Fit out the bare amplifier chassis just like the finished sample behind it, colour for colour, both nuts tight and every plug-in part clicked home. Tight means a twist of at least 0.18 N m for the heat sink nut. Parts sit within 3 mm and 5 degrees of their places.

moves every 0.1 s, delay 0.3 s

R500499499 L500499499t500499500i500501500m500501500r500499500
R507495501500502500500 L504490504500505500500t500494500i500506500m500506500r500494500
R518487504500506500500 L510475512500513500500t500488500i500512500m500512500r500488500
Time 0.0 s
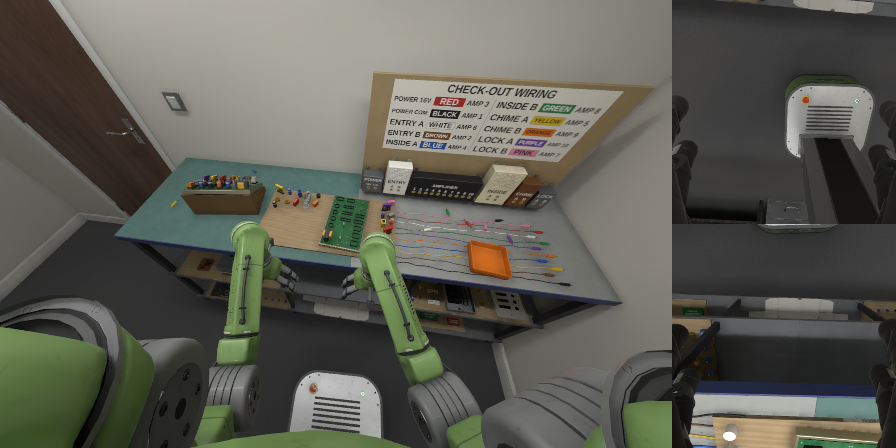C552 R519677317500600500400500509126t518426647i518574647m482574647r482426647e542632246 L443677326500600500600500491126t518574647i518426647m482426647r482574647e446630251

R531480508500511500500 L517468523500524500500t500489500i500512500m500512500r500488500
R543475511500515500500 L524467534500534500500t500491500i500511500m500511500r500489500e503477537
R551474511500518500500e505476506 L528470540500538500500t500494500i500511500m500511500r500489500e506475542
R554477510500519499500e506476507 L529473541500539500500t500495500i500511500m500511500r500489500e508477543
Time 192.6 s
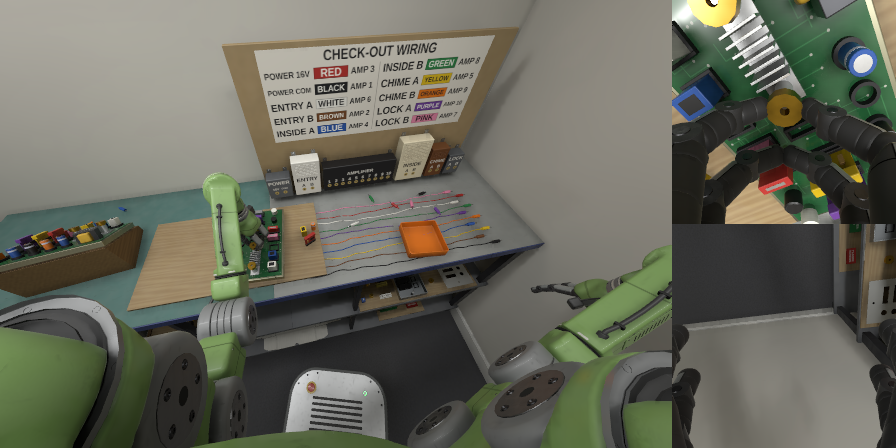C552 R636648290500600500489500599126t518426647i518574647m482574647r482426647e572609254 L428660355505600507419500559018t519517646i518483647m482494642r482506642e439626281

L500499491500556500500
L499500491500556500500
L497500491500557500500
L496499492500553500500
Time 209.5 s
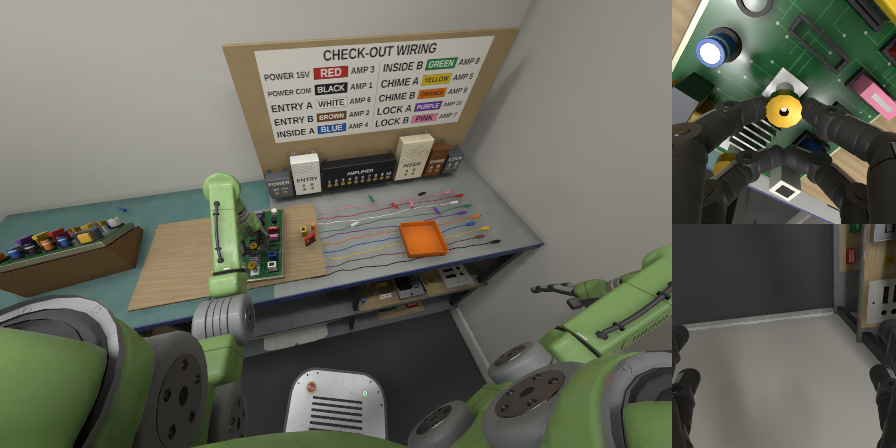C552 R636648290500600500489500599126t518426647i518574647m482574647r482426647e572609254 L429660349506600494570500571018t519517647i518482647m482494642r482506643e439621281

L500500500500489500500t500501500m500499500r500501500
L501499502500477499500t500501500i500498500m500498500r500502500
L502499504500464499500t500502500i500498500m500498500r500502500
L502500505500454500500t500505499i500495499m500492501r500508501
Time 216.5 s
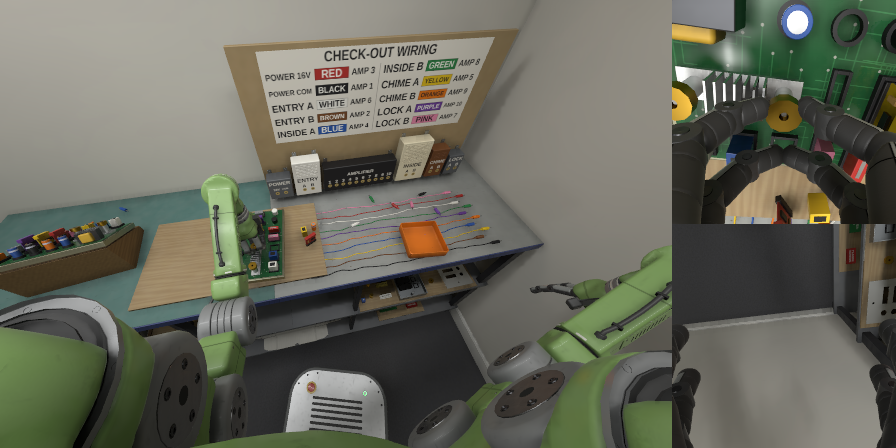C552 R636648290500600500489500599126t518426647i518574647m482574647r482426647e573610254 L429661353508600502481500598017t520516647i518483646m482494643r482506643e439626281

L504500499i503518493
Li503518493
L501499499500500500500i503518492
Li503518492
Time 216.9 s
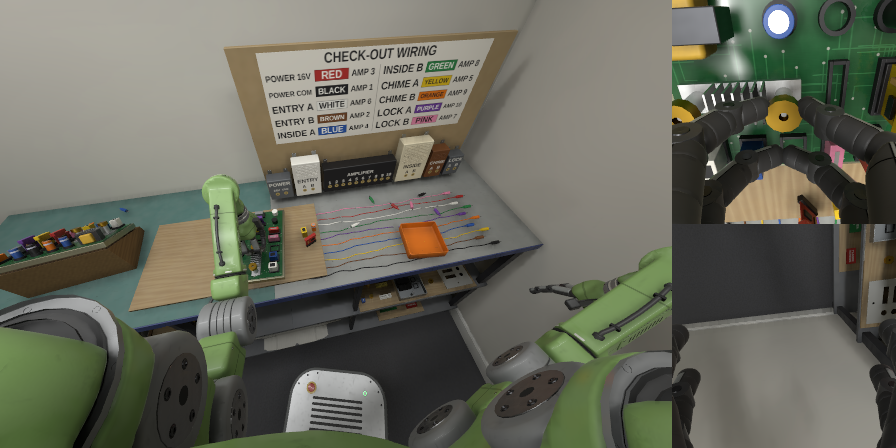C552 R636649290500600500489500599126t518426647i518574647m482574647r482426647e573611254 L430662352509600501494500600017t520516647i518483646m482494643r482506643e440626281

L502499499i503518493
Li503518493
Lt499489496i503515495m500505498r500495498
Lt500496498i501507498m500502499r500498499
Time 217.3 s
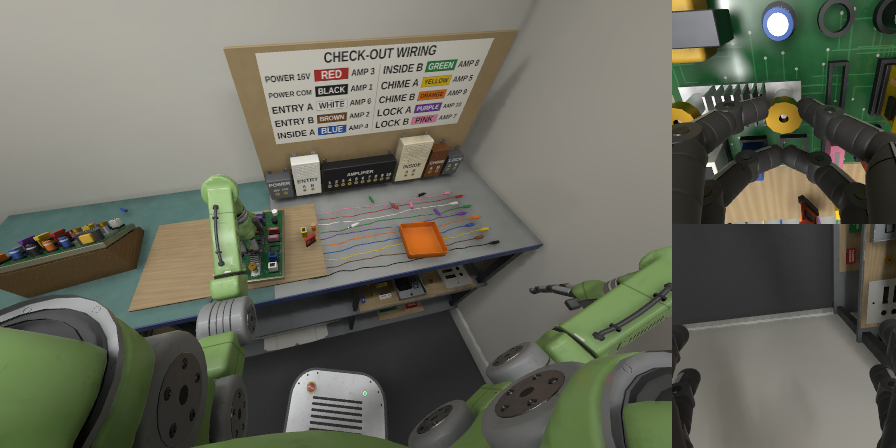C552 R636649290500600500489500599126t518426647i518574647m482574647r482426647e573611254 L429662352508600501494500600016t519515646i518483646m482494643r482506643e439626281

Lt500501500i500499500m500499500r500501500
Lt500501500m500499500r500501500
Lt499502500i500499500m500498500r500502500
Lt499502500i500498500m500498500r500502500
Lt499504499i500496499m500495500r500505500
Lt500504499i500494499m500490502r500510502
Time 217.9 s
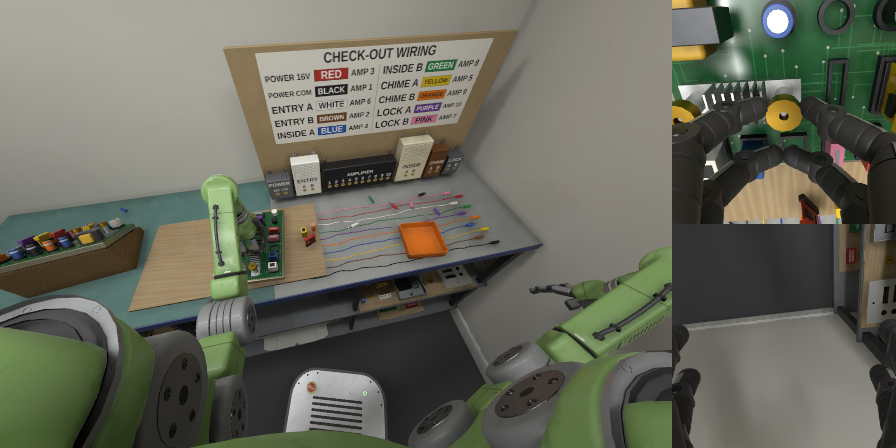C552 R636649290500600500489500599126t518426647i518574647m482574647r482426647e572611254 L429661352508600501494500600021t520518647i518481647m482492643r482508643e439626281

Lt500503500i500496500m500489503r500511503
Li500500501m500491503r500509503
Lm500494502r500506502
Li500502500
